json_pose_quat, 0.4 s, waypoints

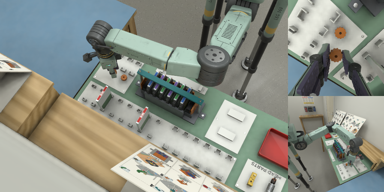R 588 -382 64, 1 0 -100, 85 52 1, 23. Base. Camera 1029 35 1146, -33 -22 -92, -39 92 -9
{"arm": {"position": [0.588, -0.382, 0.064], "rotation": [0.005, 0.487, 0.873, 0.000], "gripper": 0.023}, "base": [0.000, 0.000, 0.000]}

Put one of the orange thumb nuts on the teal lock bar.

{"arm": {"position": [0.586, -0.356, 0.101], "rotation": [0.003, 0.223, 0.975, -0.001], "gripper": 0.000}, "base": [0.000, 0.000, 0.001]}
